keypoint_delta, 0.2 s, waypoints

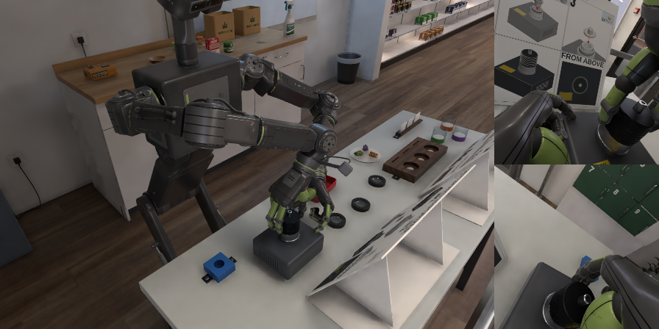R 88 610 663, 0 100 1, -80 0 -60, 65, tips 15 7 124, 24 87 126, 6 87 126, -10 41 65, -22 39 59. L 136 659 705, -61 52 -59, -69 2 73, 54, tips 14 4 116, 15 -88 122, 6 -43 74, -10 -40 66, -21 -39 60. Base. Camera 734, -2 55 84, 100 3 0

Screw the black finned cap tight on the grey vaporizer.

R500500499463500523535500477t500500500i500500500m500500500r500499500l500500501 L500505500497501504503502498t498500500i498499500m500500499r500500500l500500500 B500500500
